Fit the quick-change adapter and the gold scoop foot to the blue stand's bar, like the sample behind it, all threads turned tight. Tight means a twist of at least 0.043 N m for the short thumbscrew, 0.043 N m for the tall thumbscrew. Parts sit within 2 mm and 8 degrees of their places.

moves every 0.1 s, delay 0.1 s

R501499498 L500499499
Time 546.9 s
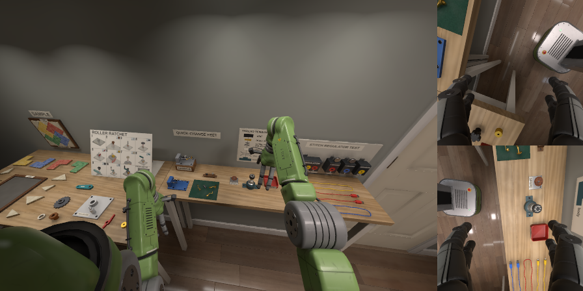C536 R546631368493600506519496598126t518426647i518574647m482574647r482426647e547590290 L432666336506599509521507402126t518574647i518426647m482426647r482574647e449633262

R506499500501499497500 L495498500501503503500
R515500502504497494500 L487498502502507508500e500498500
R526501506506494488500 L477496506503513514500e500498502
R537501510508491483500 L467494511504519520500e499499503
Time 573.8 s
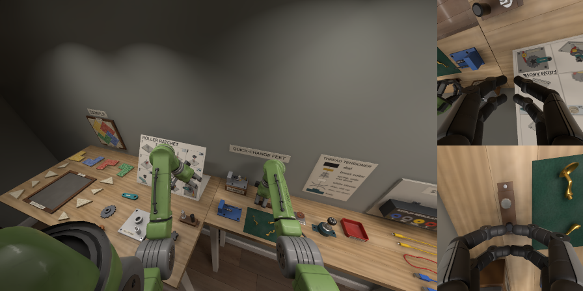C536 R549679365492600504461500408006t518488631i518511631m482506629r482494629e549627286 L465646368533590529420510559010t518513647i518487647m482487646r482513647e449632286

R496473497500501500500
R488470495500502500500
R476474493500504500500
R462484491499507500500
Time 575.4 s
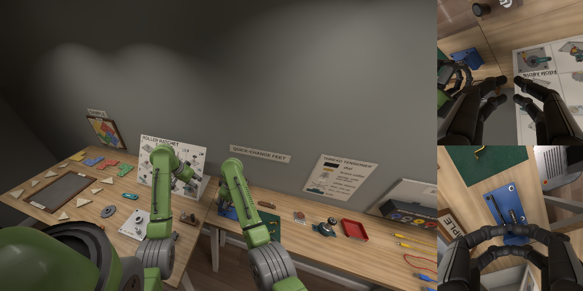C536 R504670355494600504438500421006t518489631i518511631m482506630r482494630e529626280 L465646368533590529420510559010t518513647i518487647m482487646r482513647e450632286

hold
R500499497
R498499494
R498500493
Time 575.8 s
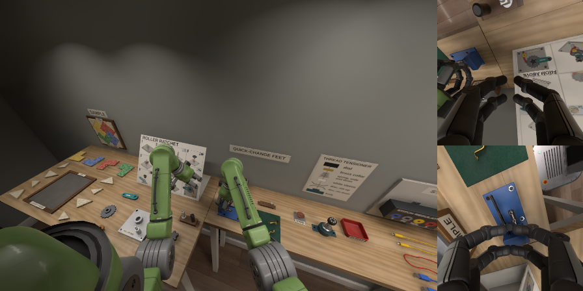C536 R504670354494600504438500421006t518489631i518511631m482506630r482494630e529626280 L465646368533590529420510559010t518513647i518487647m482487646r482513647e449632286

R498501494
R499502496
R500503497
R501503498
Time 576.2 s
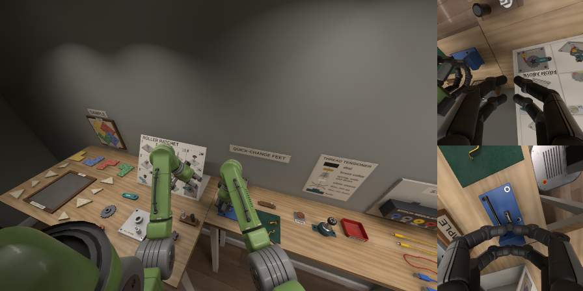C536 R503670353494600504438500421006t518489631i518511631m482506630r482494630e528627278 L465646369533590529420510559010t518513647i518487647m482487646r482513647e449632286

R501502499
R500502499
hold
hold
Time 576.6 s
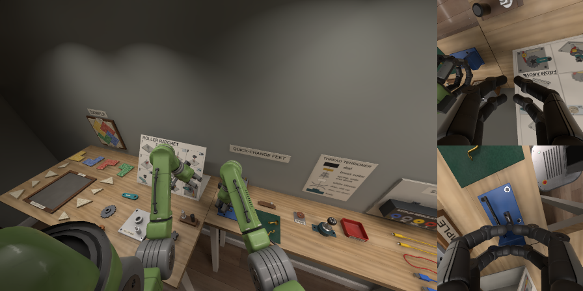C536 R503671353494600504438500421006t518488631i518511631m482506630r482494630e528627278 L465646369533590529420510559010t518513647i518487647m482487646r482513647e449632286

R500500499500502501500
R501500500500510501500
R503500501501521500500
R504500502501532500500
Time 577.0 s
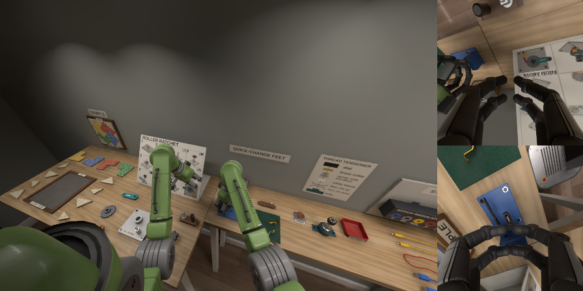C536 R503671353494600505431499427006t518488631i518511631m482506630r482494630e528627278 L465646369533590529420510559010t518513647i518487647m482487646r482513647e449632286

R505500502501540500500
R506500501501544500500
R507500500501546500500
R507500499501545501500
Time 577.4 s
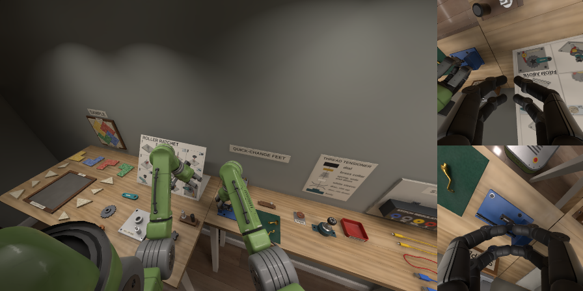C536 R505671354498600508403500476006t518488631i518511631m482506630r482494630e529626277 L465646369533590529420510559010t518513647i518487647m482487646r482513647e449632286

R507500499501545501500
R507500498500545500500
R507500497500545500500
R507500495500545500500e500497500
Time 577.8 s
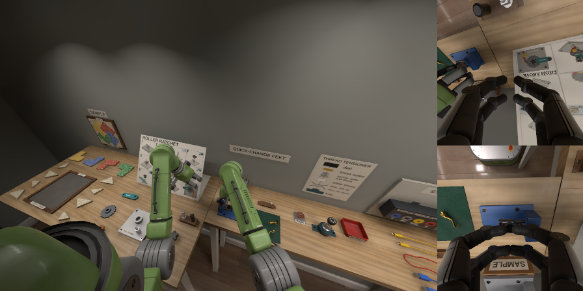C536 R508671354503600508408500539006t518488631i518511631m482506630r482494630e529624277 L465646369533590529420510559010t518513647i518487647m482487646r482513647e449632286

R506500494500545501500
R505500494500545500500t500507496m500493496r500507496
R504500493500545500500
R503500492500545500500
